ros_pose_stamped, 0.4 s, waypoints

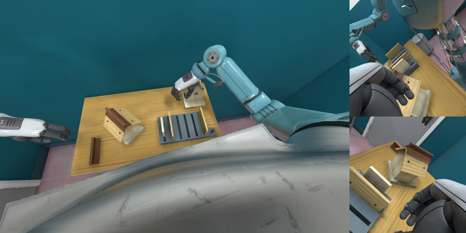R 406 -154 167, 0 0 -100, 13 99 0, 21, tips 16 29 125, 21 65 125, 4 65 125. L 327 338 239, 0 0 -100, 10 99 0, 38, tips 15 -20 124, 21 -73 125, 4 -73 125. Base. Camera 95 -18 652, 42 -13 -90, -29 -96 0
right_pose: {position: {x: 0.4063, y: -0.1543, z: 0.1668}, orientation: {x: -0.065, y: -0.998, z: 0.001, w: 0.002}}
right_gripper: {position: 0.0214}
right_thumb: {thumb_x: 0.0156, thumb_y: 0.0288, thumb_z: 0.1246}
right_index: {index_x: 0.0213, index_y: 0.0652, index_z: 0.1254}
right_middle: {middle_x: 0.0039, middle_y: 0.0651, middle_z: 0.1251}
left_pose: {position: {x: 0.3274, y: 0.3382, z: 0.2388}, orientation: {x: -0.052, y: -0.999, z: 0.001, w: 0.000}}
left_gripper: {position: 0.0379}
left_thumb: {thumb_x: 0.0153, thumb_y: -0.0203, thumb_z: 0.1243}
left_index: {index_x: 0.0211, index_y: -0.0731, index_z: 0.1254}
left_middle: {middle_x: 0.0042, middle_y: -0.0731, middle_z: 0.1252}
base: {forward: 0.0000, left: 0.0000, turn_left: 0.000}

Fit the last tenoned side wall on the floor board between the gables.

right_pose: {position: {x: 0.3300, y: -0.0316, z: 0.1334}, orientation: {x: -0.066, y: -0.998, z: -0.001, w: -0.003}}
right_gripper: {position: 0.0216}
right_index: {index_x: 0.0212, index_y: 0.0649, index_z: 0.1254}
left_pose: {position: {x: 0.3272, y: 0.3384, z: 0.2388}, orientation: {x: -0.052, y: -0.999, z: 0.001, w: 0.000}}
left_gripper: {position: 0.0380}
left_thumb: {thumb_x: 0.0153, thumb_y: -0.0202, thumb_z: 0.1243}
left_index: {index_x: 0.0211, index_y: -0.0738, index_z: 0.1255}
left_middle: {middle_x: 0.0042, middle_y: -0.0731, middle_z: 0.1254}
